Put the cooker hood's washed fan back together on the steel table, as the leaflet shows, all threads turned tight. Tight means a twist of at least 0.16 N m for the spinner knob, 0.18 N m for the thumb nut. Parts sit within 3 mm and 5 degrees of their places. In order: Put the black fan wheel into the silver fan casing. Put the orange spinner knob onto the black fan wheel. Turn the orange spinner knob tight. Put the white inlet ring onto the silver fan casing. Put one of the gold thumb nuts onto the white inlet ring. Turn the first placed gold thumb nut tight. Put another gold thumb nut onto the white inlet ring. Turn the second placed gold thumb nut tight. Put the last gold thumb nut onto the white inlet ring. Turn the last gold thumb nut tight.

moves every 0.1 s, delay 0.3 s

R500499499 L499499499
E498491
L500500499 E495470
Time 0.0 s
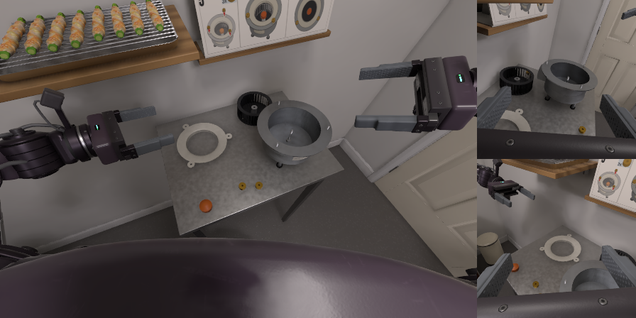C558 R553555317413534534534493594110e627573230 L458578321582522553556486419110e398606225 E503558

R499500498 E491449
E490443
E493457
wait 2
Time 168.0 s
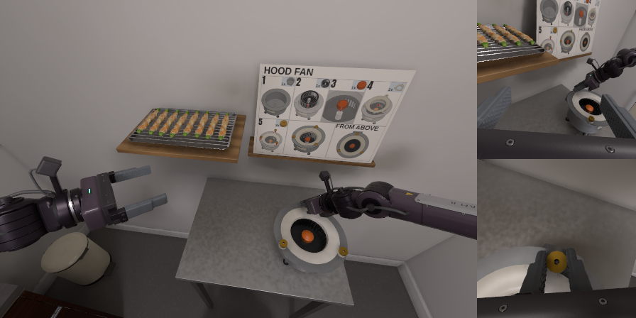C544 R565655350481582554595500532023e624558266 L454582315580522556560486421110e399611217 E500544

R501500499500529500500e479507530
R501500498500529500500
R501500498500530500500
R501500498500530500500
R500500497500530500500e465513530
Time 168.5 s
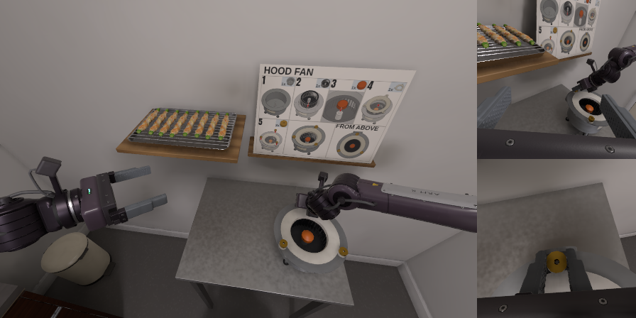C544 R566655350514582556597500476023e617562277 L454582315580522556560486421110e399611216 E500544

R500500497500530500500e461502531
R500501497500529500500e457488532
R500501496499529500500e453476531
R500501496499530500500e453474526
R500501496500531500500e454478520
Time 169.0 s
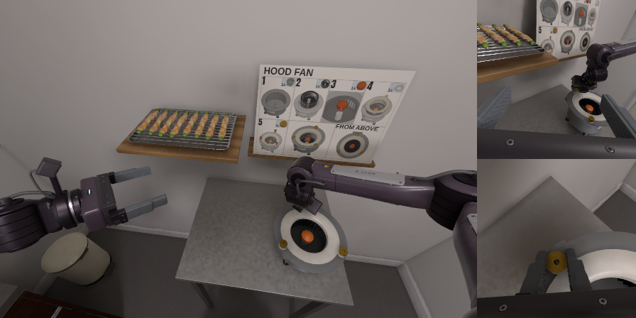C544 R567656349542582540569500427023e599568293 L454582315580522556560486421110e399611216 E500544

R500500496500530500500e456484515
R500500496500530501500e461492511
R499500496500528501500e465498508
R499500497500517500500e477500503
R499500498500506501500
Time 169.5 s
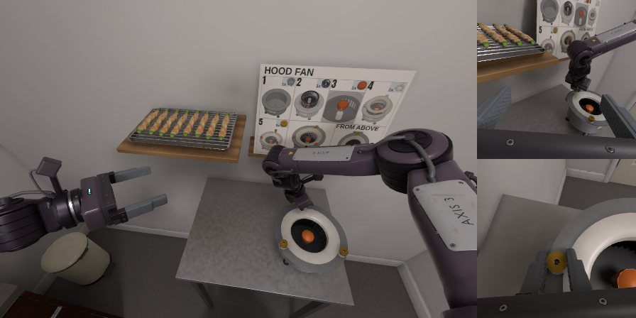C544 R568655349557582508513500401023e575556306 L454582315580522556560486421110e399611216 E500544

hold
hold
R499500498500500501511
hold
hold
hold
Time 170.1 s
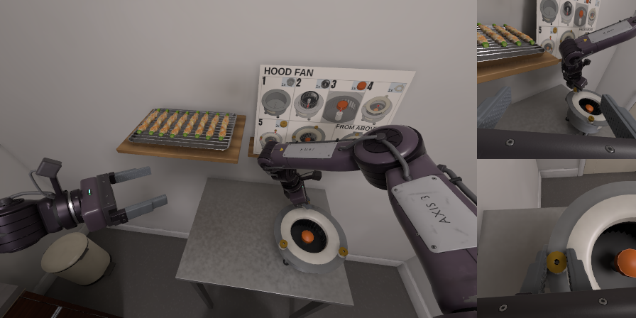C544 R568656348558582496492500400023e566555307 L454583315580522556560486421110e399611216 E500544

hold
hold
R501499499500498500500
R502499500500487500500
R502499500500476500500
R501500500500472500500
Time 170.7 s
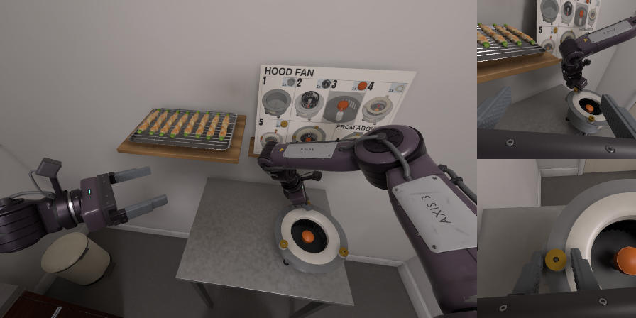C544 R568656348557582496492500400034e567555307 L454583315580522556560486421110e400611216 E500544

R500500500500471500500
R500499500500471500500
R500499500500471500500e525491492
R500500501500471501500e537500487
R500500501500471501500e545508482
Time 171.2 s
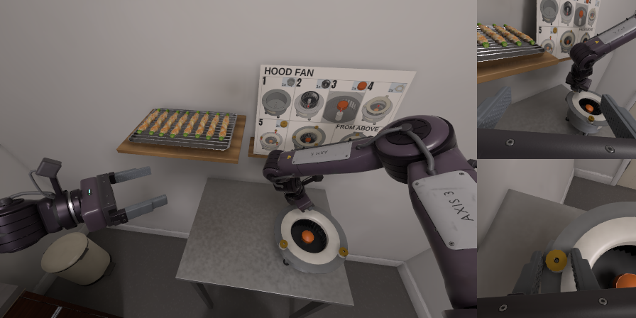C544 R567656349555582519532500405034e574549306 L454583315580522556560486421110e400611216 E500544

R501500500500471500500e546511478
R500500499500470500500e548512473
R499499500501470500500e547511466
R499499500501471501500e545509465
R499500499500471501500e538509461
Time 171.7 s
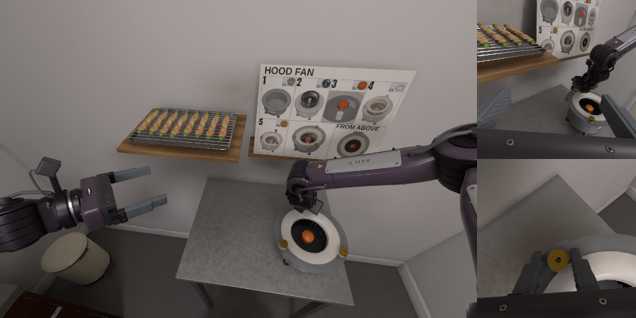C544 R567655349536582544578500437034e594549298 L454582315580522556560486421110e399611216 E500544

R498500500500470500500e534513461
R498499500500470500500e529512463
R499499499500470501500
R498500499500469501500e514503476
R497500499501469501500
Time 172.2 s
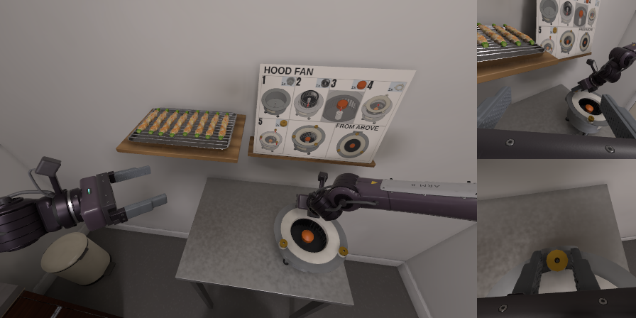C544 R566655350508582557599499487034e616554279 L454582315580522556560486421110e399611217 E500544

R498500499500470501500
R498499498500471500500
R498499498500471500500
R499499498500471500500
R499499498500471500500
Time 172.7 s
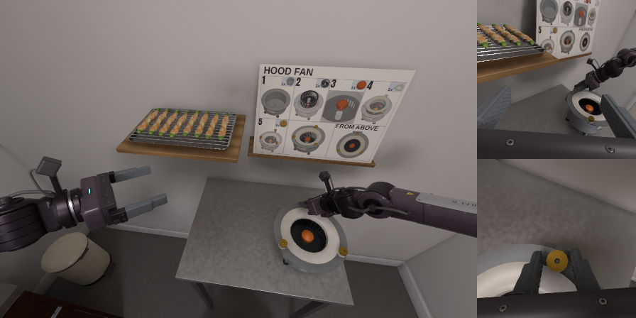C544 R565656350479582553593500538034e624556267 L454582315580522556560486421110e399611217 E500544

R499499497500470500500e493501514
R499499497500470500500
R498500497499471500500
R498499498500471500500
R499498498500473500466
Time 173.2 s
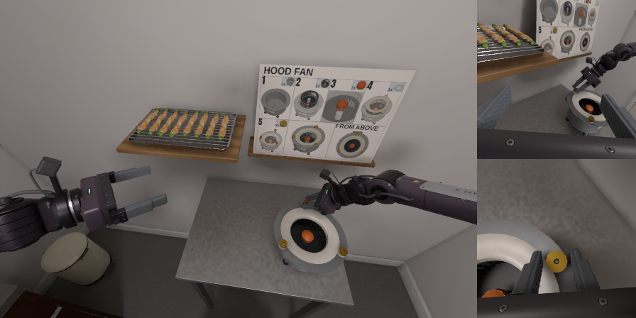C544 R565655349452582531554499584034e622555269 L454582315580522556560486421110e399611216 E500544

R500499498500484500500
R500499499500495500500
hold
hold
R500499499
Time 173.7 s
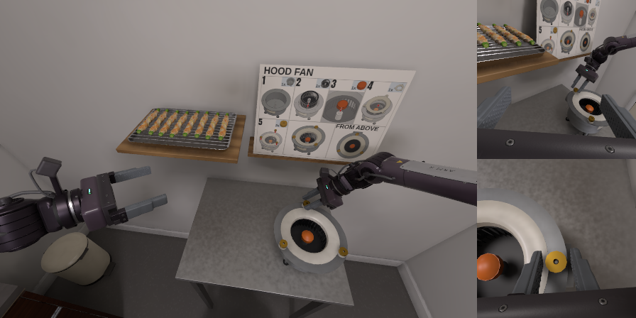C544 R564655348443582506510500600033e615553280 L454582315580522556560486421110e399611216 E500544

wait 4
R501499498
hold
hold
R501499499500512500500
R501499500500525500500
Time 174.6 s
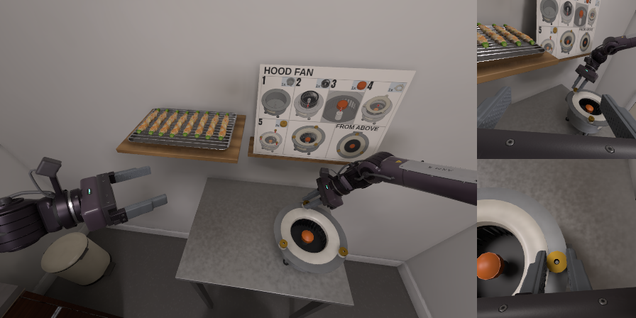C544 R564656348443582505508500600023e615553280 L454582315580522556560486421110e399611216 E500544

R501500500500529500500
R501500500500529500500
R501500499500529500500
R502500499500529500500
R502500499500529500500
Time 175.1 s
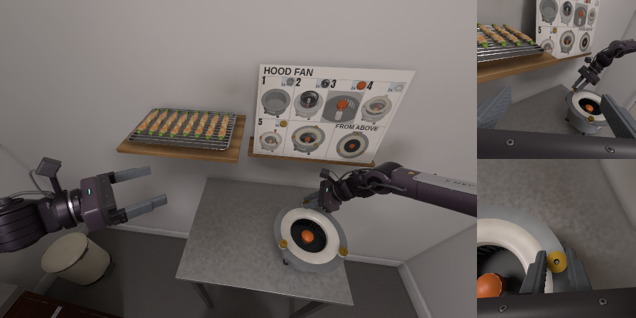C544 R564656349448582524542500591023e620556273 L454582315580522556560486421110e399611216 E500544

R502500499500530500500
R502500499500530500500
R502500499500529500500
R502500498500529500500e495501510
R501500498500529500500
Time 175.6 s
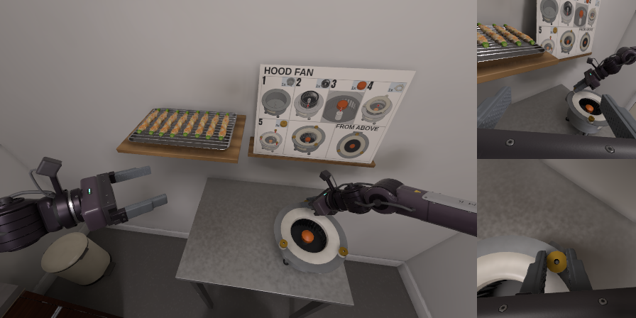C544 R565656350469582548584500554023e625558264 L454582315580522556560486421110e399611216 E500544

R501500498500529500500
R501500498500529500500
R501500497499529500500
R501500497499529500500
R501500497500529500500
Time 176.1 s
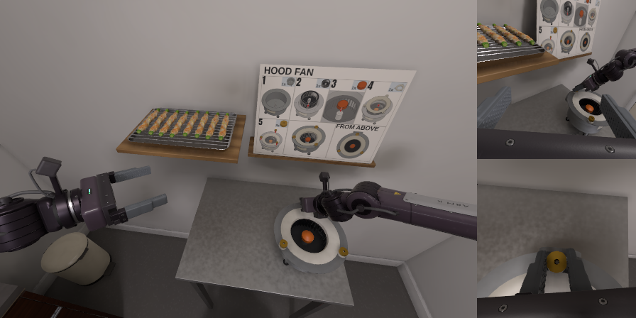C544 R566655350500582558600500501023e622560269 L454582315580522556560486421110e399611216 E500544

R501500497500529500500
R501500497500529500500e467514531
R500500496500529500500e463507532
R500500496499529500500e461498532
R499501496499529501500e456486532
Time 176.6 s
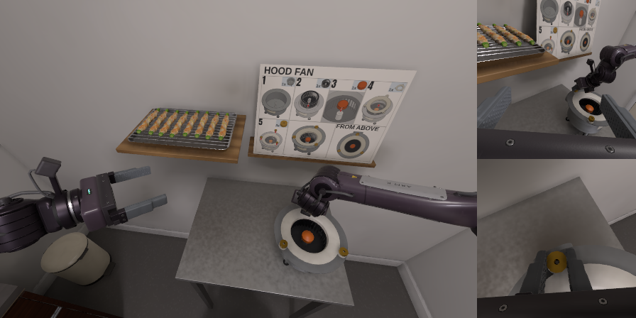C544 R567655349530582549585500448023e610566283 L454582315580522556560486421110e399611216 E500544

R499501496499529501500e455474530
R500501495499529500500e454474525
R500501496500530500500e455480519
R499500496500530501500e458485514
R499501496500529501500e460492511
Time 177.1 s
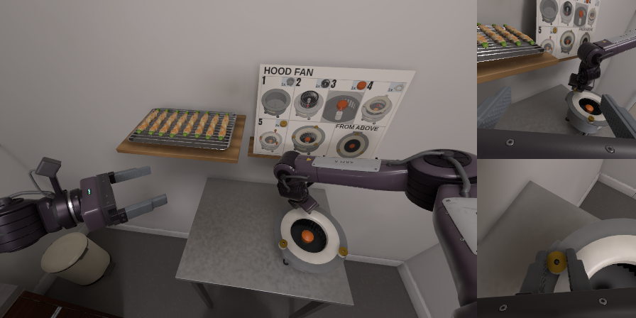C544 R567655349550582529550500413023e589562300 L454582315580522556560486421110e399611216 E500544

R499501496500527501500e465498508
R499500497500517501500e479501504
hold
hold
hold
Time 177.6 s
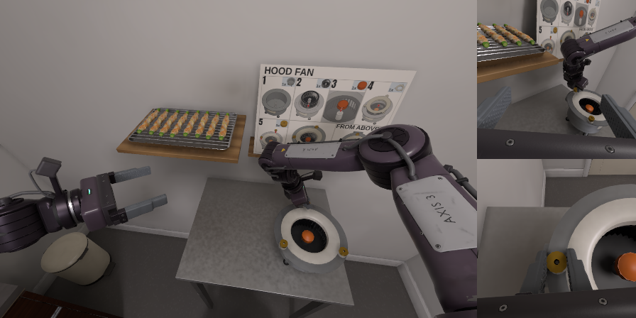C544 R568655348558582497494500400023e568555307 L454582315580522556560486421110e400611216 E500544

R499500498500500501511
hold
hold
hold
R499500498
hold
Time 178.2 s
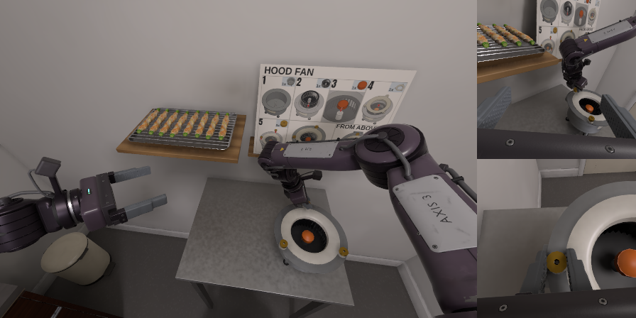C544 R568655348558582496492500400023e566555307 L454582315580522556560486421110e399611216 E500544

R501500499500498500500
R502500500500488500500
R502499500500477500500
R501499499500471500500
R501499500500470500500
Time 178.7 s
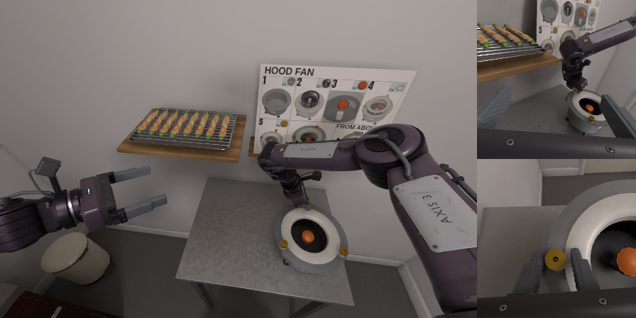C544 R567656348557582498496500400034e567555307 L454582315580522556560486421110e400611216 E500544

R500499500500471500500
R500500500500471500500e525492492
R500500500500471501500e535501489
R500500501500471501500e544508483
R500500500500471501500e548512478
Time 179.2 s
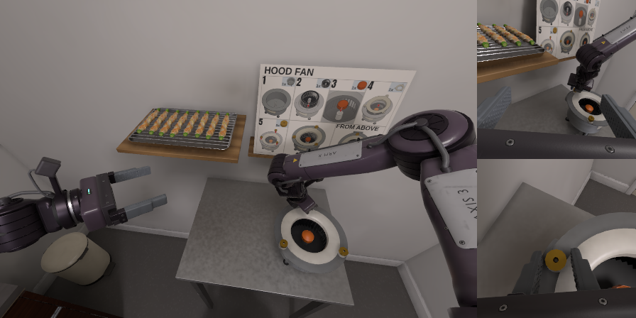C544 R567655349551582528548500412034e576547305 L454582315580522556560486421110e400611216 E500544

R500500499500471500500e546511473
R500499500501471500500e546511468
R499499500501471501500e545510463
R499500500500470501500e540509461
R499499500500470500500e534511461
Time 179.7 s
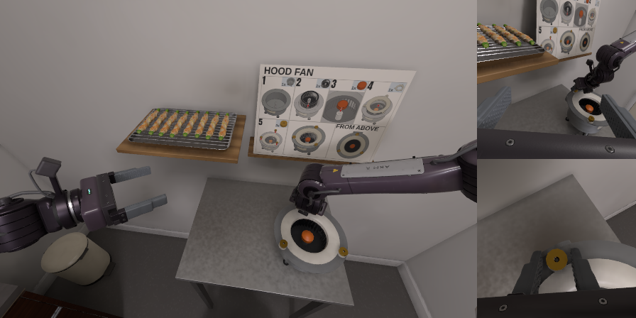C544 R566656349531582548584499446034e599550295 L454582315580522556560486421110e399611216 E500544

R498500499500470500500e528513463
R499500500501470501500
R498500499500470501500e514502477
R497499499500470501500
R498500498500470501500
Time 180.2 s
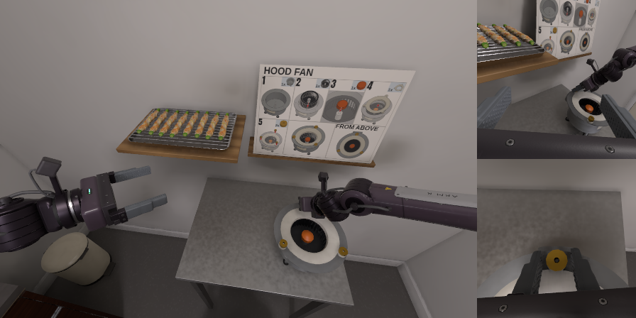C544 R566656350498582557600499504034e619556275 L454582315580522556560486421110e399611217 E500544

R499499499500470500500
R499499498500470500500
R499499498500471500500
R498499498500471500500
R498500498500471500500e493504513
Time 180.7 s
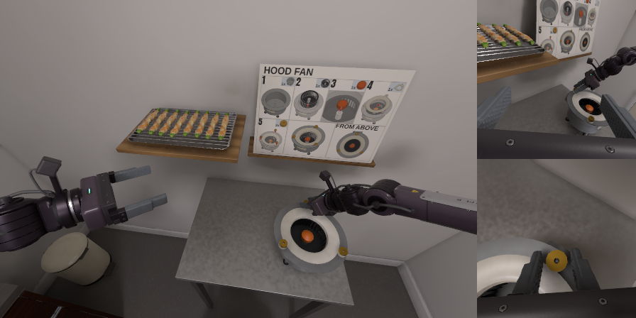C544 R565655350467582547582500557034e624555266 L454582315580522556560486421110e399611217 E500544

R499500498500471500500
R499500496500471500500
R499498497500471500500
R499498498500473500466
R499499499500483500500
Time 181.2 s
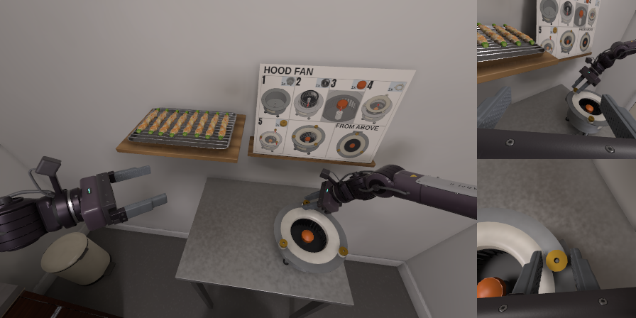C544 R564655349447582523539500592034e621555271 L454582315580522556560486421110e399611217 E500544

hold
R500499498
hold
hold
hold
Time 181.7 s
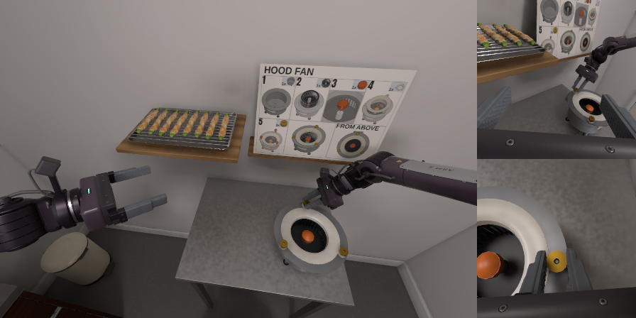C544 R564655348443582505508500600023e615553280 L454582315580522556560486421110e399611216 E500544

hold
R500499499500512500500
R500499500500525500500
R501499500500529500500
R501499500500529500500
R501499500500530500500
